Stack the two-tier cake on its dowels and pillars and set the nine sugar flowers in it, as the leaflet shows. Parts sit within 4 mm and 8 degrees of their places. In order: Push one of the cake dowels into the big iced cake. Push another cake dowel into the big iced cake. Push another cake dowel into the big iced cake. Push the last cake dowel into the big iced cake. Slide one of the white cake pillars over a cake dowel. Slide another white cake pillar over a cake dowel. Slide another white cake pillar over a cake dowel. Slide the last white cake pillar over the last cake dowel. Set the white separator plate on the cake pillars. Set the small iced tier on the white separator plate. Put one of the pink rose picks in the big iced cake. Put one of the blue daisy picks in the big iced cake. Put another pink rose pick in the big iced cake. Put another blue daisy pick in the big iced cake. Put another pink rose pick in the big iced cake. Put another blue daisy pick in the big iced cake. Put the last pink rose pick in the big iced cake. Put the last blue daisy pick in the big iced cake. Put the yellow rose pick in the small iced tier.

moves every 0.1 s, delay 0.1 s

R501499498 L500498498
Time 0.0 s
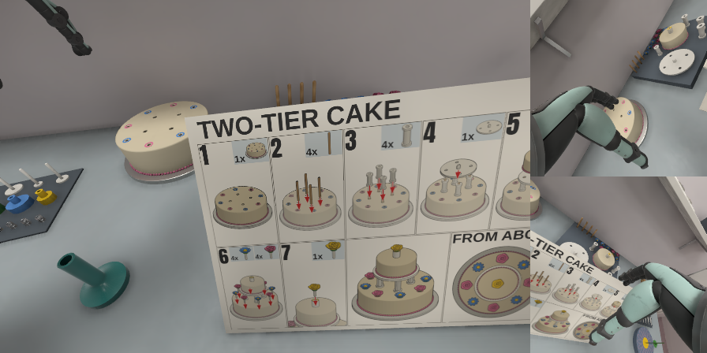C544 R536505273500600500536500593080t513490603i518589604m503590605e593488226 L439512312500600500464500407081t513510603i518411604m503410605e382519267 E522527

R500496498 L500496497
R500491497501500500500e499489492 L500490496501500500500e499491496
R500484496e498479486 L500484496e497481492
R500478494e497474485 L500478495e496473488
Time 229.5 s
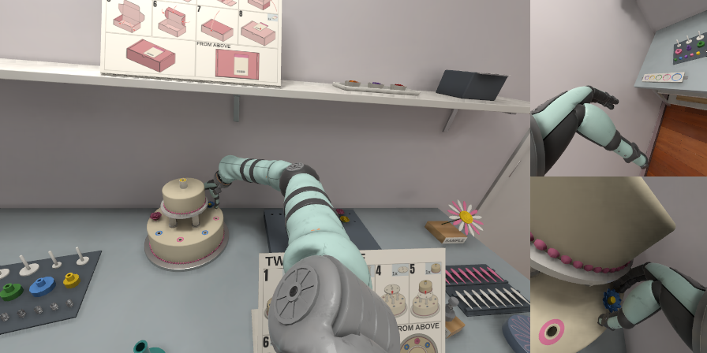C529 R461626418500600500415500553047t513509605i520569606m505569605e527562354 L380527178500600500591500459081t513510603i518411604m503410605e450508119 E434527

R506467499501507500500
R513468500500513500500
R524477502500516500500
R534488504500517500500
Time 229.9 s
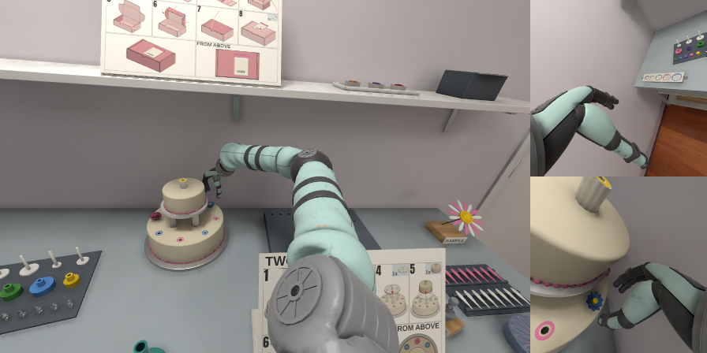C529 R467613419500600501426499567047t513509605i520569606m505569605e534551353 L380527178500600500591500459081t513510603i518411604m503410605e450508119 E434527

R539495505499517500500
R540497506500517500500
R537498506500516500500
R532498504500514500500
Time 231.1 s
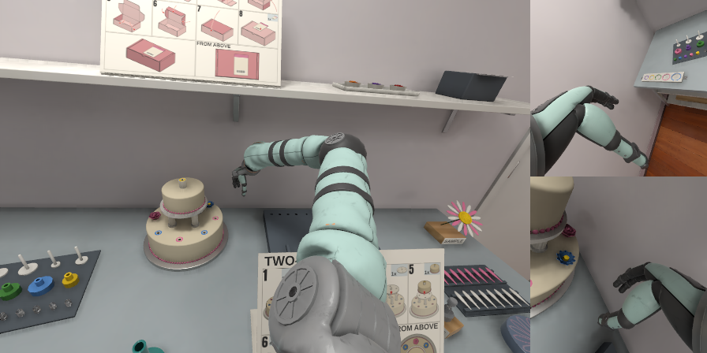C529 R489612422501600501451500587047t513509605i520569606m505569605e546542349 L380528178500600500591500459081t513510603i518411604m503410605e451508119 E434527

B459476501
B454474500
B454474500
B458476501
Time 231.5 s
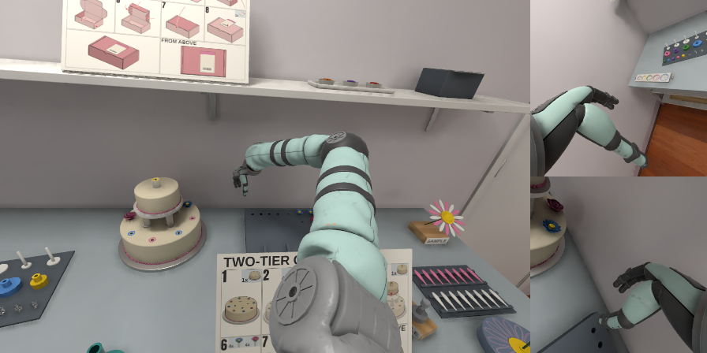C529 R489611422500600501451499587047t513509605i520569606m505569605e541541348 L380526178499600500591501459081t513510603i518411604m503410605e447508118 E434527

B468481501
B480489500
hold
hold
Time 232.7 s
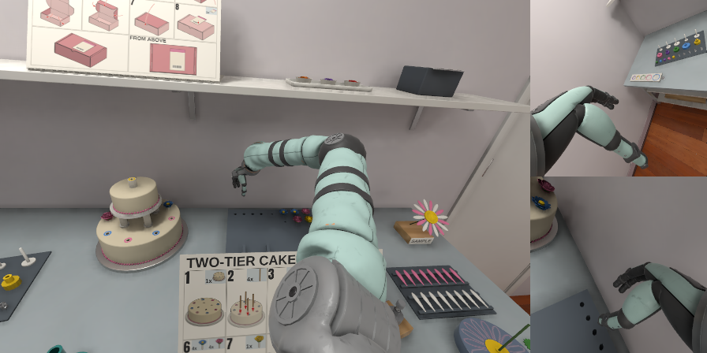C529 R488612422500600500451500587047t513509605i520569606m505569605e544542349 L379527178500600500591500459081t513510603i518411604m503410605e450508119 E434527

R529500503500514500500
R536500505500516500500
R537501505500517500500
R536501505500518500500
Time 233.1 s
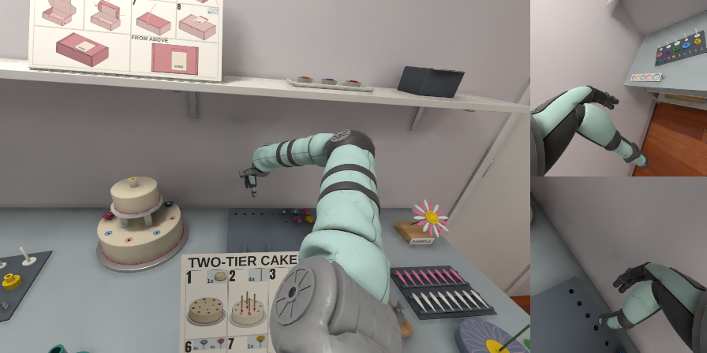C529 R500613424500600500470500595047t513509605i520569606m505569605e547539348 L380527178500600500591500459081t513510603i518411604m503410605e450508119 E434527

R535501505500518500500
R535502505500517499500
R536501506500517499500
R537501505500518500500
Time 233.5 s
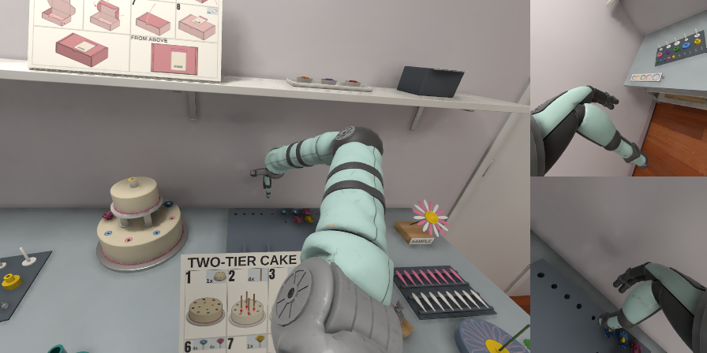C529 R516614427500600500496500600047t513509605i520569606m505569605e550537346 L379527178500600500591500459081t513510603i518411604m503410605e450508119 E434527

R537501505500518500500
R536501505500517499500
R535501505500517500500
R536501505500518500500
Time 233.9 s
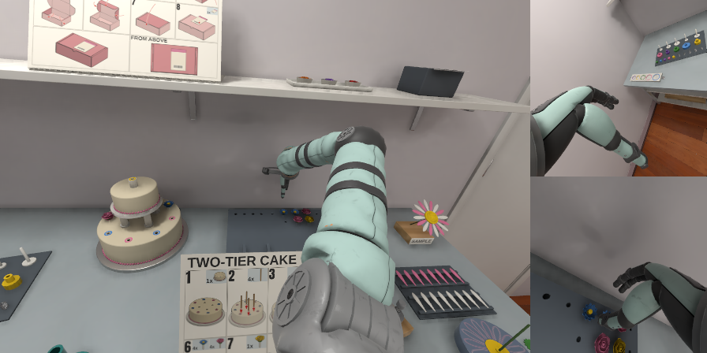C529 R532615430500600500524500597047t513509605i520569606m505569605e550536346 L379527178500600500591500459081t513510603i518411604m503410605e450508119 E434527

R536501505500518499500
R536502505500517499500
R535504505501517500500
R531510505501518500500
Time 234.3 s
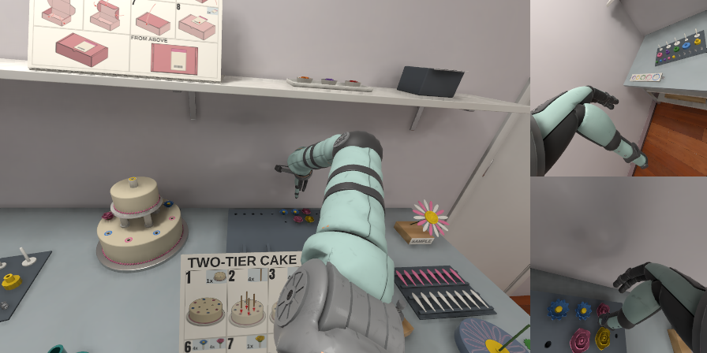C529 R550618433500600500552500586047t513509605i520569606m505569605e550540347 L379527178500600500591500459081t513510603i518411604m503410605e450508119 E434527

R525516504500517500500
R514521501500512500500
R505522499500508499500
R501513499
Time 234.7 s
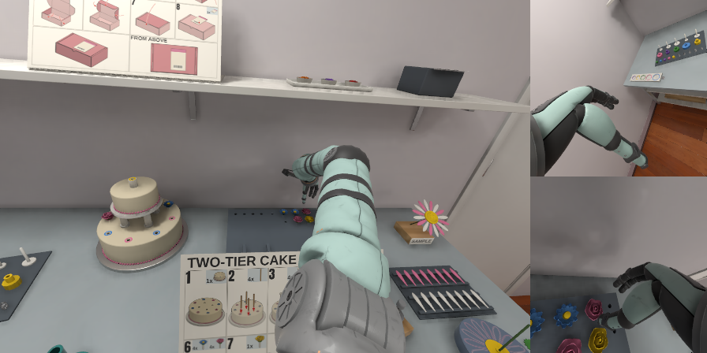C529 R556627434500600500568501574047t513509605i520569606m505569605e547550350 L379527178500600500591500459081t513510603i518411604m503410605e450508119 E434527

hold
hold
hold
hold
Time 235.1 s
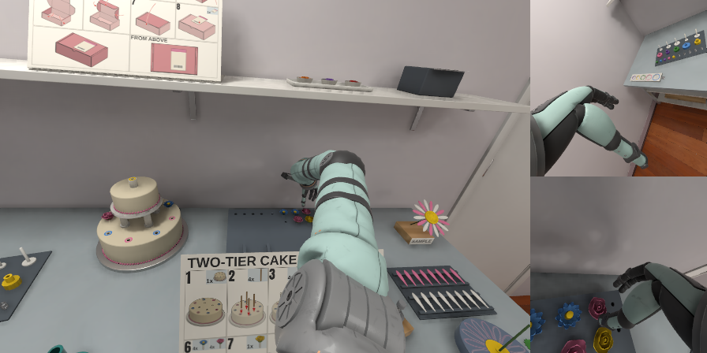C529 R557628434500600500568500573047t513509605i520569606m505569605e547551350 L379527178500600500591500459081t513510603i518411604m503410605e450508119 E434527

R501505499
R502513498
R502518498501501500500
R501520499
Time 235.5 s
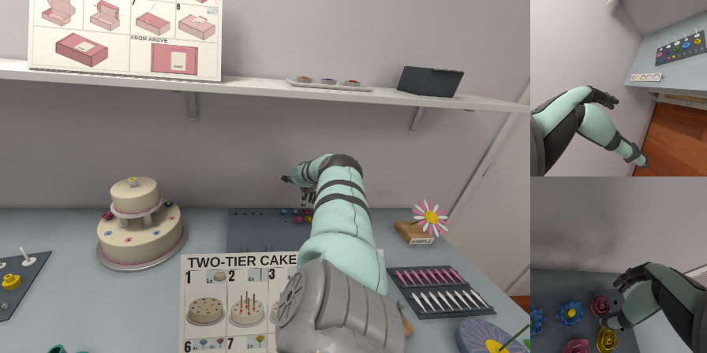C529 R557632433500600500568500573047t513509605i520569606m505569605e546553350 L379527178500600500591500459081t513510603i518411604m503410605e450508119 E434527

R501516499
R501511498
R500504499
hold
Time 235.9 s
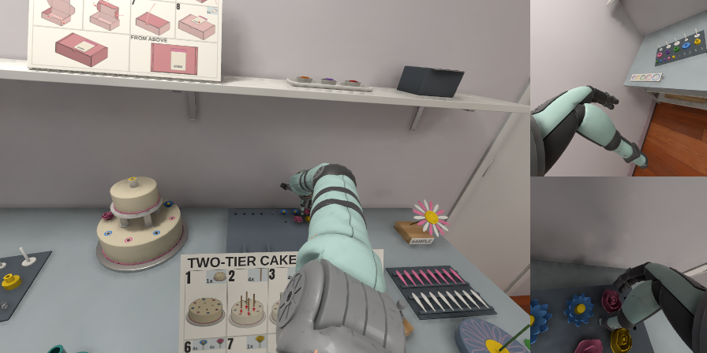C529 R557640433500600500569500573047t513509605i520569606m505569605e545560351 L379527178500600500591500459081t513510603i518411604m503410605e450508119 E434527

hold
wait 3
R501498498
hold
R501497499
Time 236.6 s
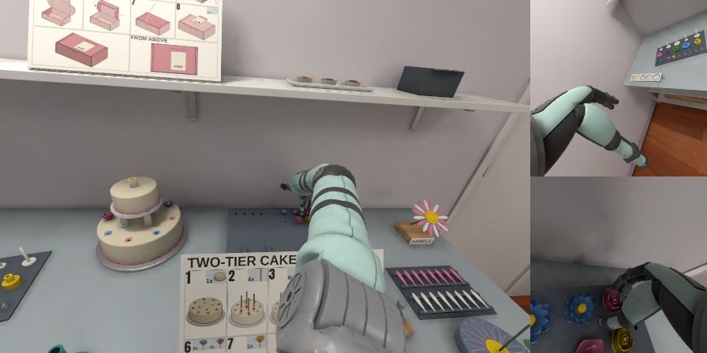C529 R557640433500600500569499573047t513509605i520569606m505569605e545560351 L379527178500600500591500459081t513510603i518411604m503410605e450508119 E434527

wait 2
Rt500503500i500498500m500497500
Rt500505500i500496500m500495500
Rt500505500i500495500
Rt500505500i500495500m500495500
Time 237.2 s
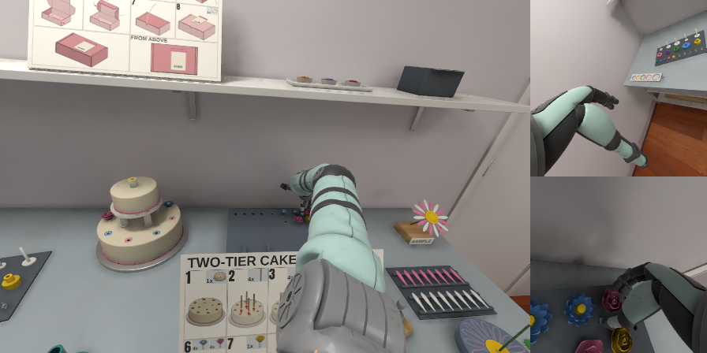C529 R557640434500600500569500573043t513511605i520568606m505567605e545560351 L379527178500600500591500459081t513510603i518411604m503410605e450508119 E434527

Rt500504500i500494500m500495501
Rt500504500i500494500m500495501
Rt500505500i500494500m500495500
Rt500500499i500494500m500494500
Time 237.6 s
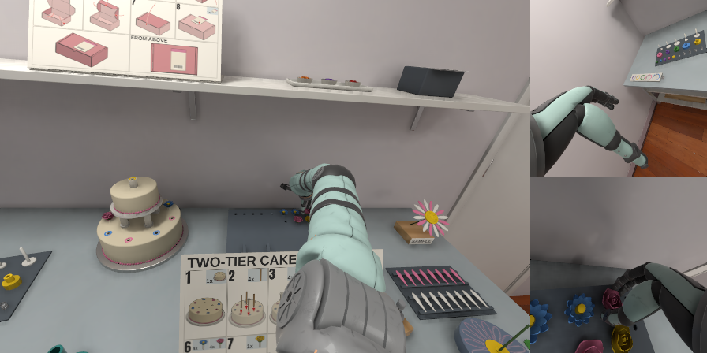C529 R557640434500600500569500573032t513516605i520561606m505561606e545560351 L379527178500600500591500459081t513510603i518411604m503410605e450508119 E434527

Rt500502499i500498499m500498499
Rt500503499
R501496498
R501484498
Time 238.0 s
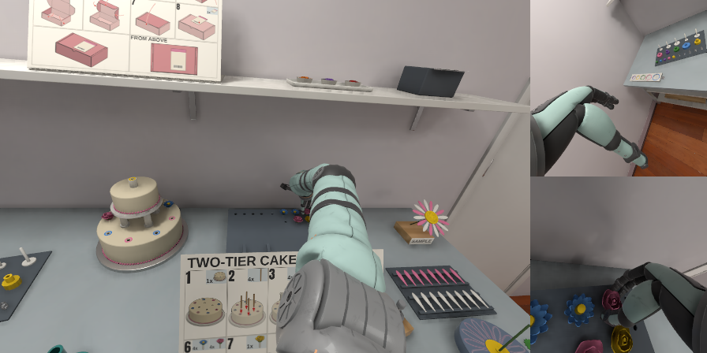C529 R557640434500600500569500573030t513516604i520558605m505559606e545560351 L379527178500600500591500459081t513510603i518411604m503410605e450508119 E434527

R500471499500499500500
R500462499500498500500
R500458498500496500500
R496455498500494501500
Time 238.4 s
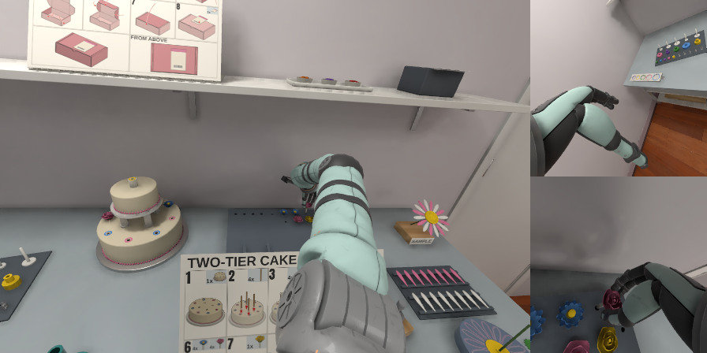C529 R557629434501600501568499574030t513516604i520559605m505559605e547551350 L379527178500600500591500459081t513510603i518411604m503410605e450508119 E434527

R489454498500491501500
R473463498500490500500
R457476498500490500500
R449487498499490500500
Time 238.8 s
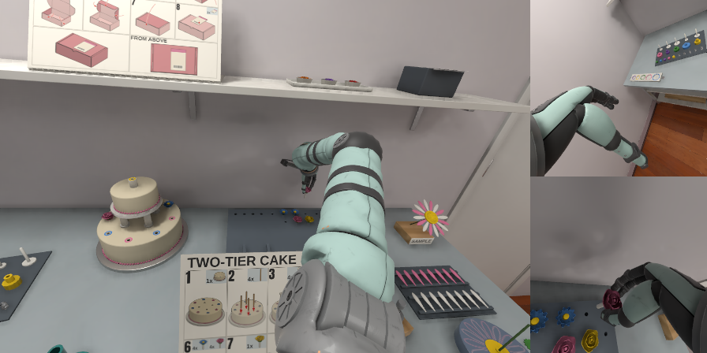C529 R550612433500600501558499582030t513516604i520559605m505559605e550539346 L379527178500600500591500459081t513510603i518411604m503410605e450508120 E434527

R447494499500490500500
R447498499500490501500
R447498498500489501500
R447498497500489500500
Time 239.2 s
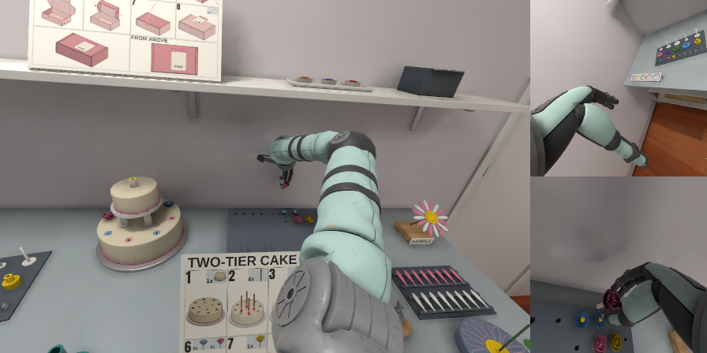C529 R527609433500600500545500589030t513516604i520559605m505559605e547540348 L379527178500600500591500459081t513510603i518411604m503410605e450508119 E434527

R448497497500490500500e481512508
R448498495500490501500 L501499498
R447498493501490501500
R448498489501490501500
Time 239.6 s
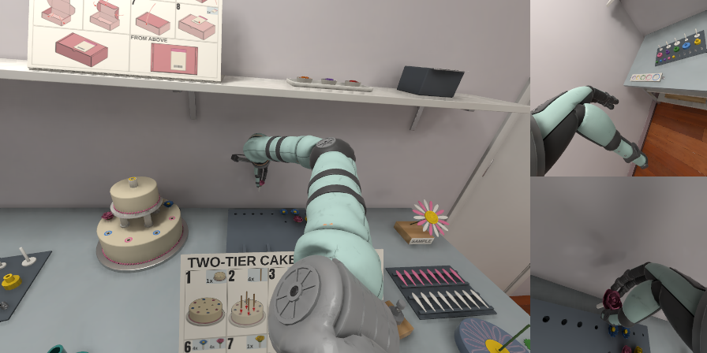C529 R504608432500600500530500596030t513516604i520559605m505559605e540546351 L379527178500600500591500459081t513510603i518411604m503410605e450508119 E434527

R449497484500489500500
R452497478500489500500
R454498475500490501500
R454498472500490501500
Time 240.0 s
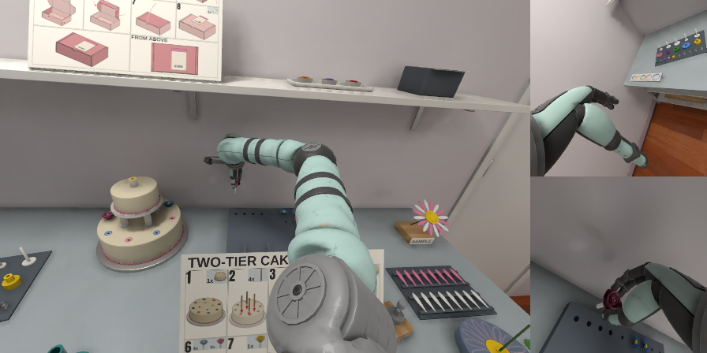C529 R481608426500600501514499599030t513516604i520559605m505559605e532549353 L380527178500600500591500459081t513510603i518411604m503410605e450508119 E434527

R455497471500490500500
R455498471500490500500
R455498471500489501500
R455497471500489501500e478503500
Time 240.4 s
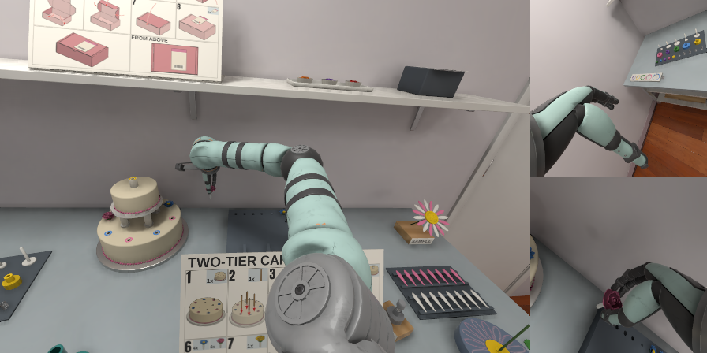C529 R460608414500600501499499600030t513516604i520559605m505559605e525552354 L380527178500600500591500459081t513510603i518411604m503410605e450508119 E434527

R456498471500490500500
R459498473500491500500
R464499476500492500500
R477507484500494500500
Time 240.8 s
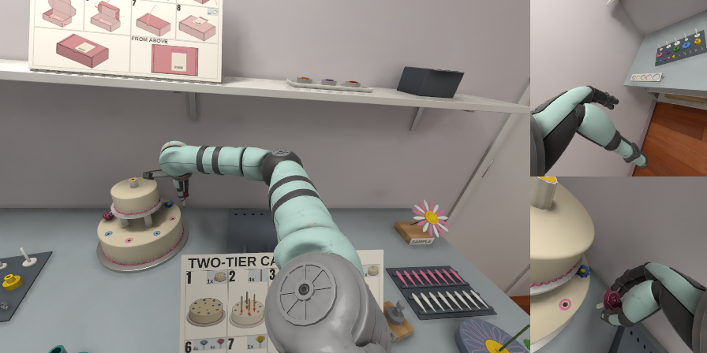C529 R440608402500600501483499599030t513516604i520559605m505559605e515554354 L380527178500600500591500459081t513510603i518411604m503410605e450508119 E434527

R490513492t501503500
R498510498
R501502500500500501500
R502499499
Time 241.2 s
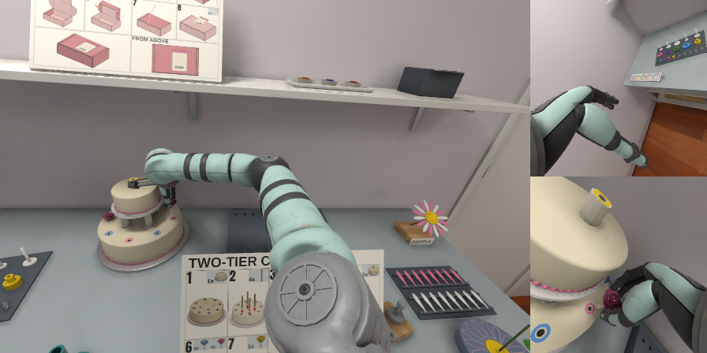C529 R433612398500600501478499597030t513516604i520559605m505559605e510558353 L380527178500600500591500459081t513510603i518411604m503410605e451508119 E434527

hold
R501499499
R500506500
R500513500
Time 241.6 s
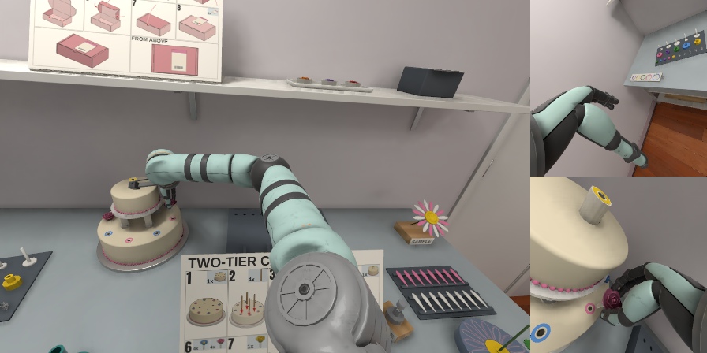C529 R433612398499600501478499597030t513517604i520559605m505559605e510558353 L380527178500600500591500459081t513510603i518411604m503410605e450508119 E434527

R501512500
R501508499
R501506499
R501506499
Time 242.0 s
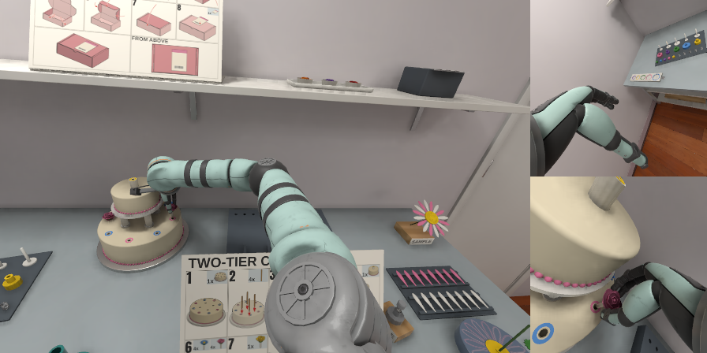C529 R433618398500600501478499597030t513517604i520559605m505559605e510560353 L380527178500600500591500459081t513510603i518411604m503410605e451508119 E434527

R500509499
R500512499
R500513499
R500511499
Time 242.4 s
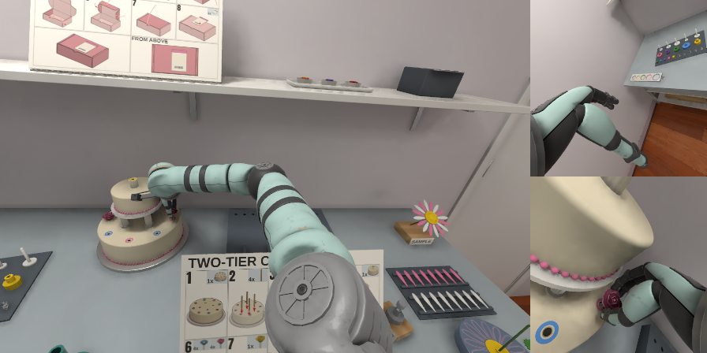C529 R433623398500600501478499597030t513517604i520559605m505559605e509563353 L380527178500600500591500459081t513510603i518411604m503410605e450508119 E434527

R501506499
hold
hold
Rt499502500
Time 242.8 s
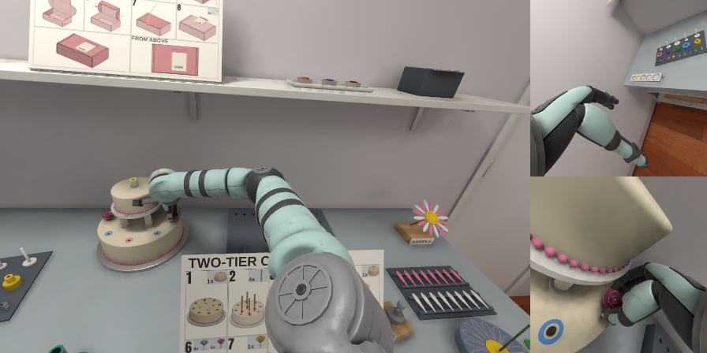C529 R433626398500600501478499597029t513517604i520559605m505559605e508564352 L380527178500600500591500459081t513510603i518411604m503410605e451508119 E434527

hold
Rt500501500
Rt501499500i500501500m500501500
Rt501498500i500502500m500502500
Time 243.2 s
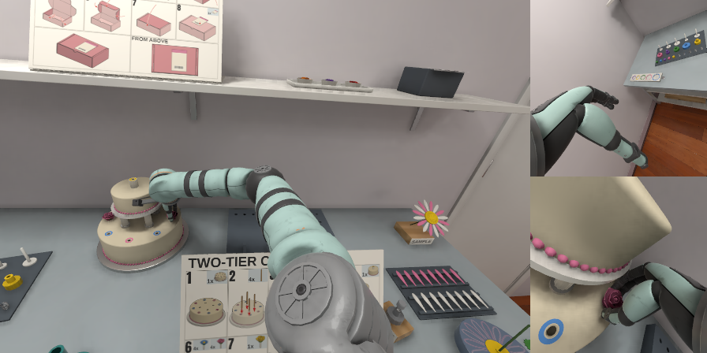C529 R433626398500600501478499597028t513518605i520559605m505559605e508564352 L380527178500600500591500459081t513510603i518411604m503410605e451508119 E434527

Rt500497500i500503500m500503500
Rt500497500i500504500m500504500
Rt500492500i500508500m500509500
Rt500494500
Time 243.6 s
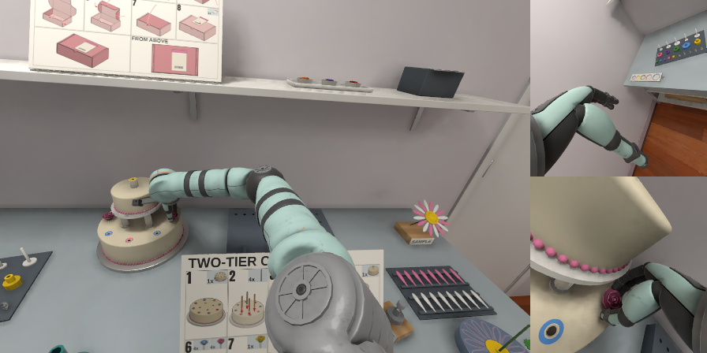C529 R433626398499600501478499597033t513515605i520562605m505562605e508564352 L380527178500600500591500459081t513510603i518411604m503410605e450508119 E434527

hold
Rt499499500i500502500
R501496499
R501484499
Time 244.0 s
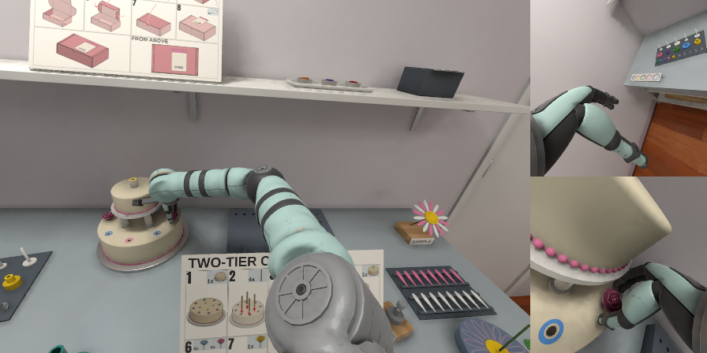C529 R433626398499600501478499597046t513510605i520568605m505569605e508564352 L380527178500600500591500459081t513510603i518411604m503410605e450508119 E434527

R503473500
R515473504500504500500
R529480508500508500500
R541488512499510500500
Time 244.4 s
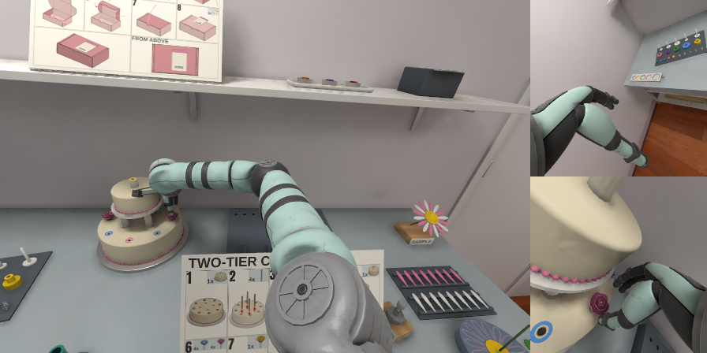C529 R436618399499600501480499598046t513510605i520568605m505569605e512560353 L380527178500600500591500459081t513510603i518411604m503410605e451508119 E434527

R549494515499511500500
R552497516500511500500
R552498515500511499500
R551497515500512499500
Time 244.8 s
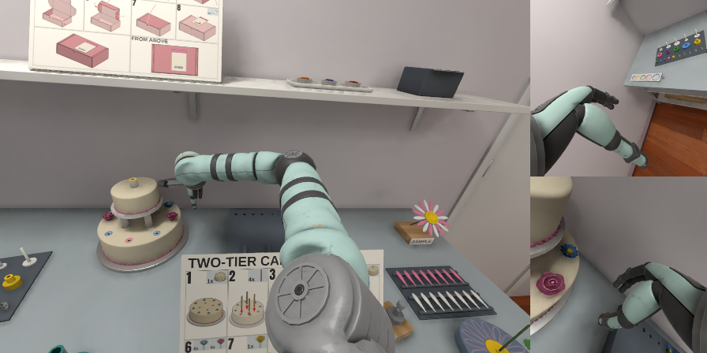C529 R455615405499600501496499600046t513510605i520568605m505569605e525554354 L380527178500600500591500459081t513510603i518411604m503410605e450508119 E434527

R551497515500512500500
R551497515500511500500
R551497515499511499500
R551497515499511499500
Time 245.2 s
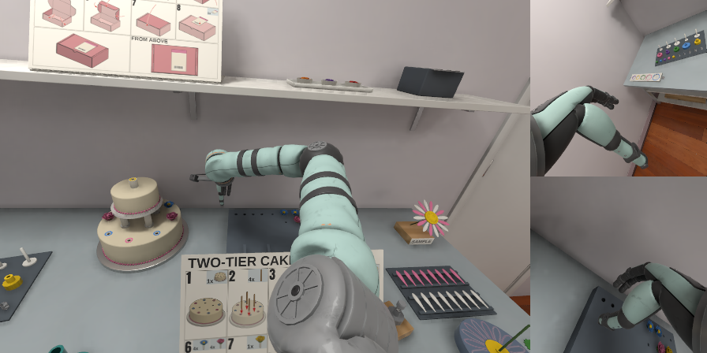C529 R478614412499600501514499599046t513510605i520568605m505569605e537547352 L379527178500600500591500459081t513510603i518411604m503410605e450508119 E434527

R551497515500511500500
R552497515500512500500
R551497515500512499500
R551498515500511499500
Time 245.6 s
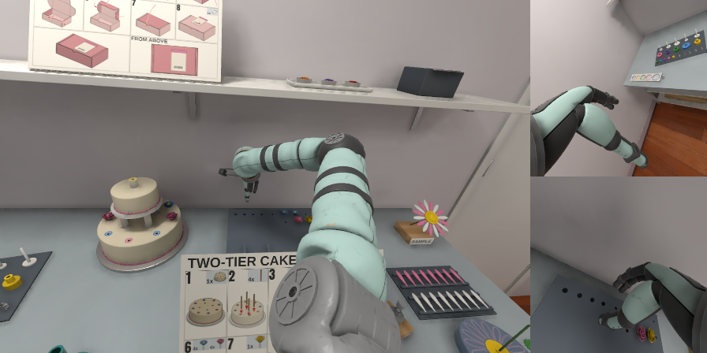C529 R501614419499600500531500595046t513510605i520568605m505569605e545541349 L379527178500600500591500459081t513510603i518411604m503410605e450508119 E434527

R551498515500511500500
R551497515500511500500
R551498514500511499500
R551501514500511499500
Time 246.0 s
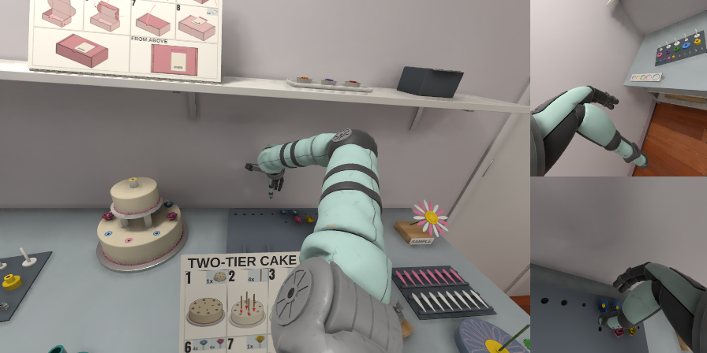C529 R523614426499600500547501588046t513510605i520568605m505569605e548538347 L379527178500600500591500459081t513510603i518411604m503410605e450508119 E434527

R547507514501511500500
R534520510501511500500
R520531505500510499500
R509531501500507499500
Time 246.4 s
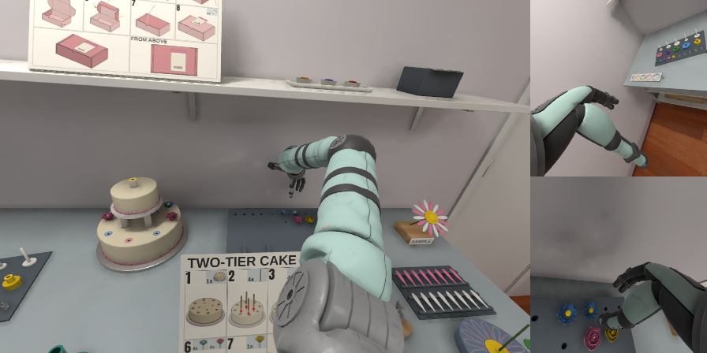C529 R543619432499600500561501579046t513510605i520568605m505569605e548543348 L379527178500600500591500459081t513510603i518411604m503410605e450508119 E434527

R502525499e491516505
R500513498501501500500
R499502498
hold
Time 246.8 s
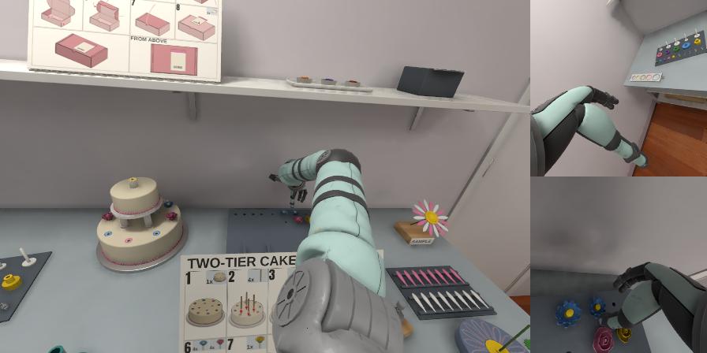C529 R545630432500600500566500575046t513510605i520568605m505569605e545550350 L379527178500600500591500459081t513510603i518411604m503410605e450508119 E434527

hold
R501505499
R501513499
R501518498
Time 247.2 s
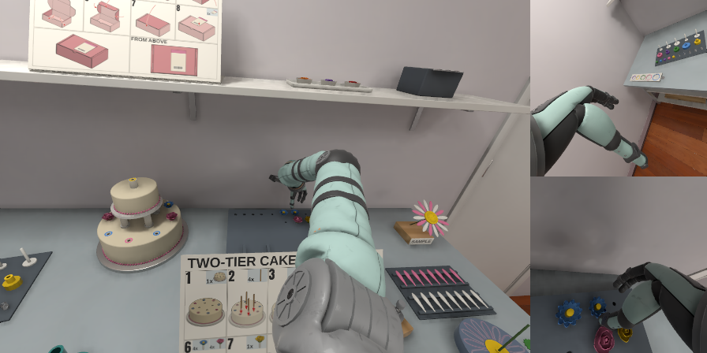C529 R545632433500600500566500575046t513510605i520568605m505569605e544553351 L379527179500600500591500459081t513510603i518411604m503410605e450508119 E434527

R501519498
R500515499
R500510499
R501504499
